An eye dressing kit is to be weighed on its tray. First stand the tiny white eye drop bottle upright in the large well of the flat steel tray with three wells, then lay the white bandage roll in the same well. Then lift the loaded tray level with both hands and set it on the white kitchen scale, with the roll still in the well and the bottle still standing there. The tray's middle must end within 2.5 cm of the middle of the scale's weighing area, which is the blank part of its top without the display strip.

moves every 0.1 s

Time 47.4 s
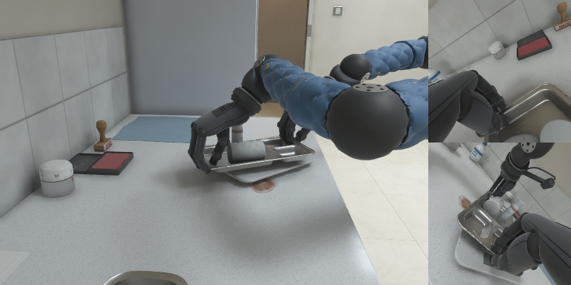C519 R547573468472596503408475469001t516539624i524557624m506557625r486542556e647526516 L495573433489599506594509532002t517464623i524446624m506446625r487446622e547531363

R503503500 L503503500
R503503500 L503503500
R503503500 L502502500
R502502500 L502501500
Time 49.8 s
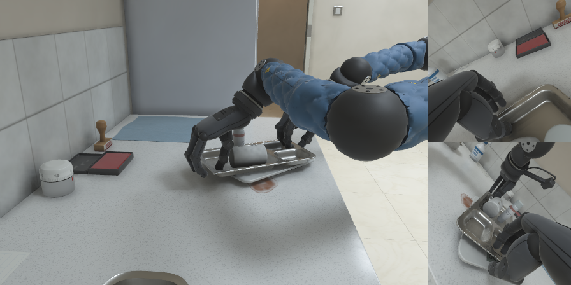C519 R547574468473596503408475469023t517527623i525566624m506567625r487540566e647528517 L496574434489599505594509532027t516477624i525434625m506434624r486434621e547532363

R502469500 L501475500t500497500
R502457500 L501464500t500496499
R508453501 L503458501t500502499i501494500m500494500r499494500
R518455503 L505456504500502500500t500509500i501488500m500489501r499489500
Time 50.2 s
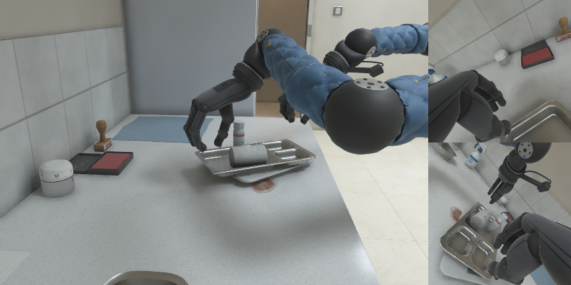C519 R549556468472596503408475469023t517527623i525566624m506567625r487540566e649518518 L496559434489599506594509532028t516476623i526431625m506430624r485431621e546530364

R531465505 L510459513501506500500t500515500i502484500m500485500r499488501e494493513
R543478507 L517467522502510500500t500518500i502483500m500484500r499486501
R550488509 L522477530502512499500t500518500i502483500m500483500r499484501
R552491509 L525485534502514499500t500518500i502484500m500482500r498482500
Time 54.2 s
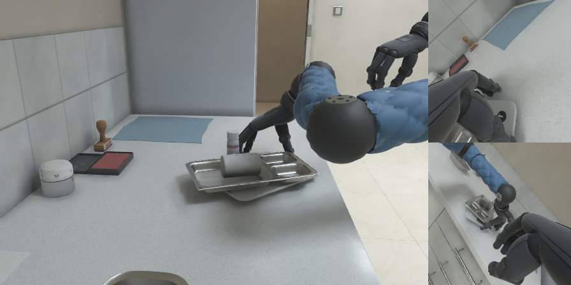C519 R601543477472596504408475468023t517527623i525566624m506567625r487540566e683505546 L529581460500600502594501467096t519516621i529398625m506393625r482391621e543538374

L495499461t495496502r501505501
L494499461t495495502
L494499461r501506502
L494499461t495494502r501506502
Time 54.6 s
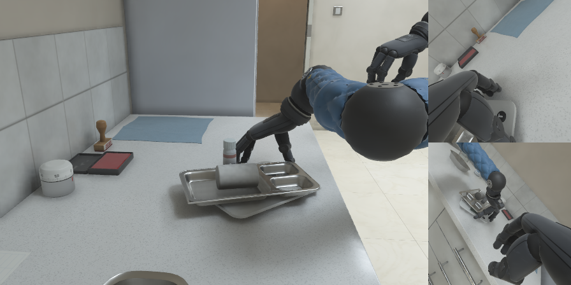C519 R601543477472596504408475468023t517527623i525566624m506567625r487540566e683505546 L527581444500600502594500467096t518515621i529398625m506393625r482391621e550530358

L494499461r501507502
L494499461t496494502
L495499461r501508502e525484470
L495499462t496493502e525485475
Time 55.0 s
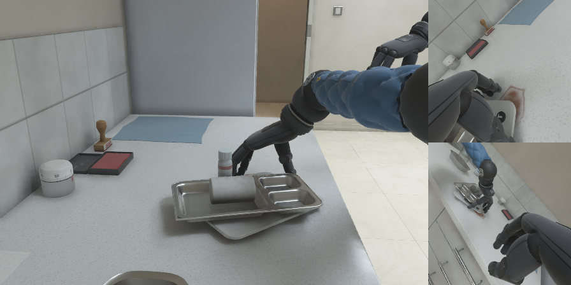C519 R601543477473596504408475468023t517527623i525566624m506567625r487540566e683505546 L524581429500600502594500467096t517514621i529398625m506393625r482392621e560521344

L495499465e523485480
L496499469t497493502r501508502
L496499474
L496499478t497492502r501509502
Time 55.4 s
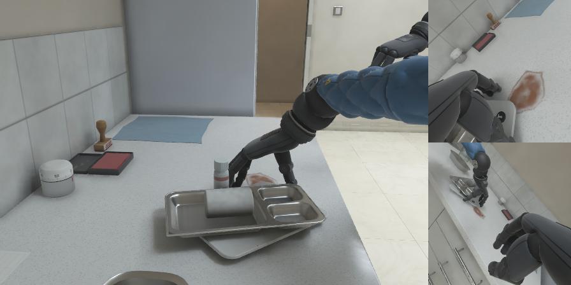C519 R601543477472596504408475468023t517527623i525566624m506567625r487540566e683505546 L522581418500600502594500467096t517514621i529398625m506393625r482392621e569515336

L498499484
L499499489
L500499499
L500499506
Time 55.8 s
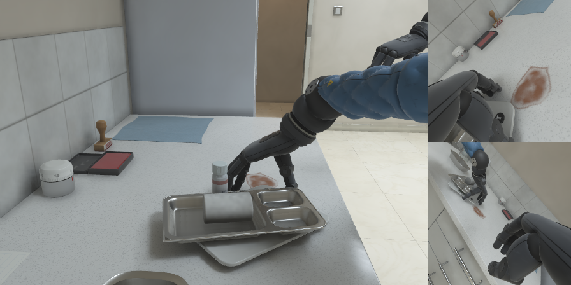C519 R601543477472596504408475468023t517527623i525566624m506567625r487540566e683505546 L522581416500600501595500468096t515511622i529398625m506393625r482395621e572514334

L500499506
L501498503
Lt500498501r500499500
Lt501499501r500498500
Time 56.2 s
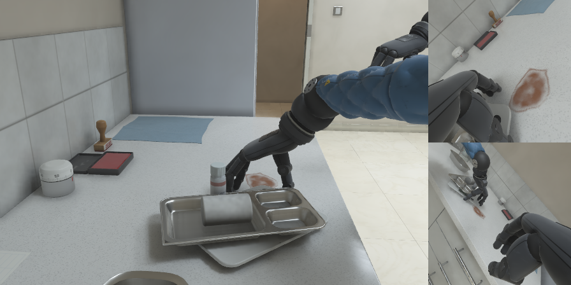C519 R601543477473596504408475468023t517527623i525566624m506567625r487540566e683505546 L521581417500600501595500468096t514508623i529398625m506393625r483399622e570515335

Lt501501500r500497500
Lt502503500r500495499
Lt502504499
L501499501t502504499r500497499
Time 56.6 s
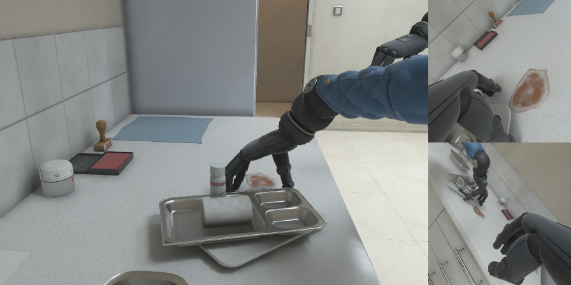C519 R601543477473596504408475468023t517527623i525566624m506567625r487540566e683505546 L521581417500600501595500468096t516511623i529398625m506393625r482394622e570515335

Lt501503499
hold
hold
hold
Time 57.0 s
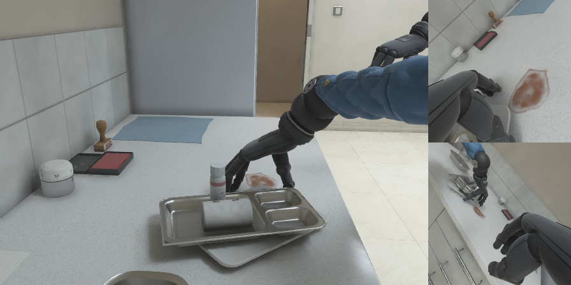C519 R601543477473596504408475468023t517527623i525566624m506567625r487540566e684505546 L521581417500600501595500468096t517513622i529398625m506393625r482393621e570515336

hold
hold
hold
hold
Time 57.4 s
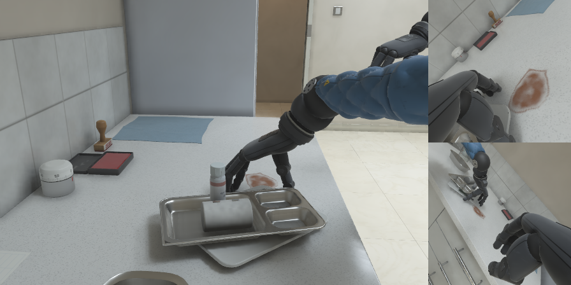C519 R601543477473596504408475468023t517527623i525566624m506567625r487540566e684505546 L521581417500600501595500468096t517513622i529398625m506393625r482393621e570515336

hold
hold
hold
hold
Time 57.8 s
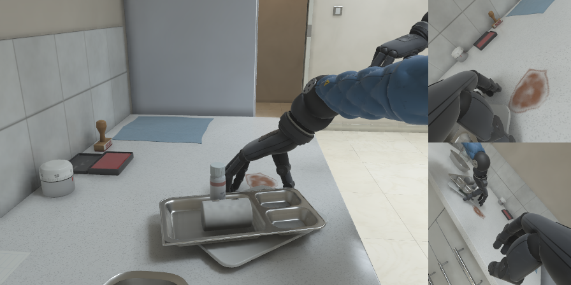C519 R601543477473596504408475468023t517527623i525566624m506567625r487540566e684505546 L521581417500600501595500468096t517513622i529398625m506393625r482393621e570515336

hold
hold
hold
L502497500
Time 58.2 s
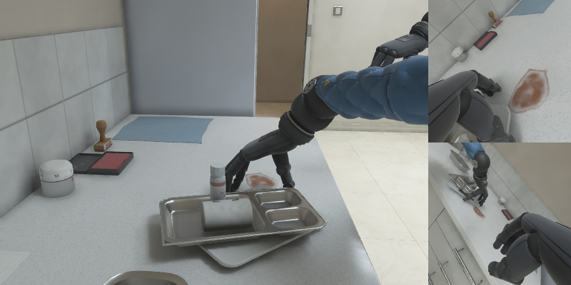C519 R601543477473596504408475468023t517527623i525566624m506567625r487540566e684505546 L521581417500600501595500468096t517513622i529397625m506393625r482393621e570515336

L502489500
L501479499
L501467499
L501456500
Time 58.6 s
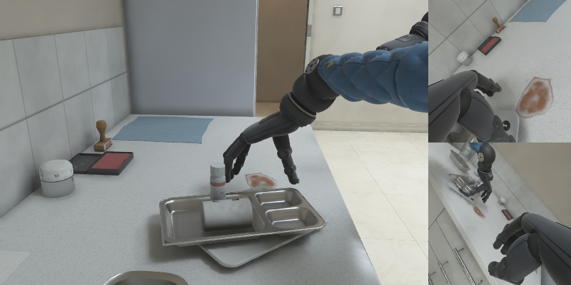C519 R601543477473596504408475468023t517527623i525566624m506567625r487540566e683505546 L521571417500600501595500468096t517513622i529397625m506393625r482393621e571514335

L501449500e500502500
L503446500e497505501
L512449503
L523455507
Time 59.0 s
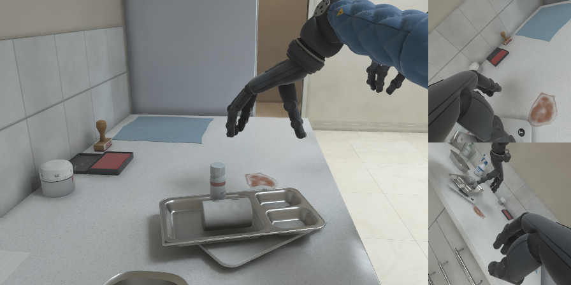C519 R601543477473596504408475468023t517527623i525566624m506567625r487540566e683505546 L525548418500600501595500468096t517513622i529397625m506393625r482393621e571515335

L533466510
L537478511
L530486508
L520491505
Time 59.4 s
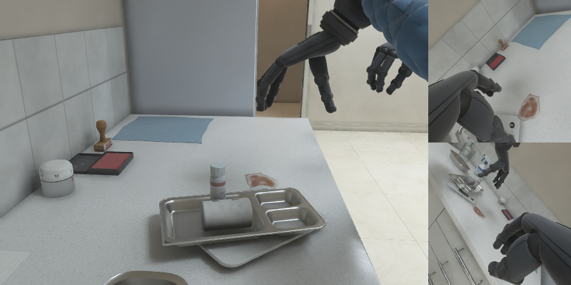C519 R601543477473596504408475468023t517527623i525566624m506567625r487540566e683505546 L538539422500600501595501468096t517513622i529397625m506393625r482393621e567516338

L511495503
hold
hold
hold
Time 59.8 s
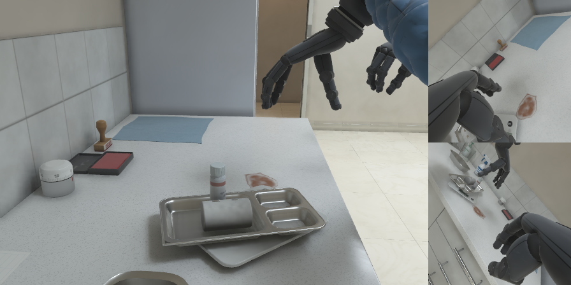C519 R601543477473596504408475468023t517527623i525566624m506567625r487540566e683505546 L539539423500600501595500468096t517513622i529397624m506393625r482393621e565516339

hold
hold
hold
hold
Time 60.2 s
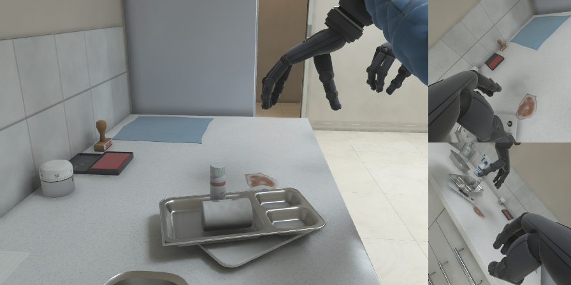C519 R601543477473596504408475468023t517527623i525566624m506567625r487540566e683505546 L539539423500600501595500468096t517513622i529397624m506393625r482393621e565516339

hold
hold
hold
hold
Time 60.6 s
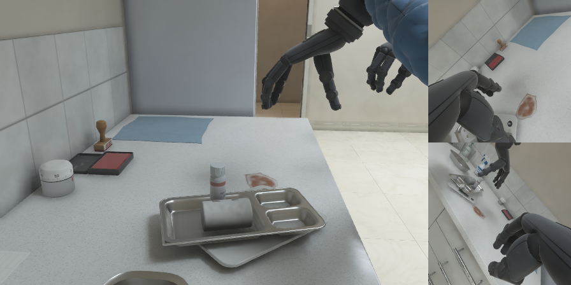C519 R601543477473596504408475468023t517527623i525566624m506567625r487540566e683505546 L539539423500600501595500468096t517513622i529397624m506393625r482393621e565516339

hold
hold
hold
hold
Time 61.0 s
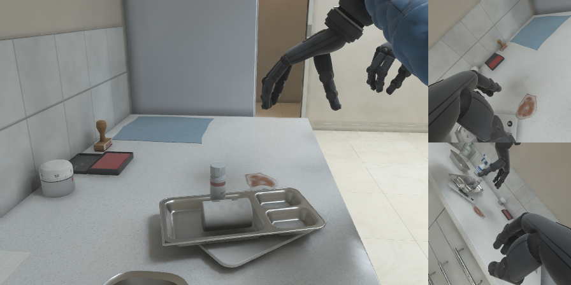C519 R601543477473596504408475468023t517527623i525566624m506567625r487540566e683505546 L539539423500600501595500468096t517513622i529397624m506393625r482393621e565516339

done
